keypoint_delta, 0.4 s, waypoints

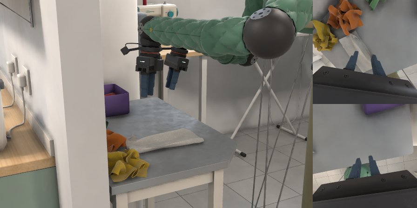R 48 458 1724, -25 96 -12, -43 0 90, 24. L -37 403 1435, -9 99 -11, 37 14 92, 39. Base. Camera 560, 0 30 96, 100 2 0

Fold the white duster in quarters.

R500500499 L590540478533497505490506534 B500500500
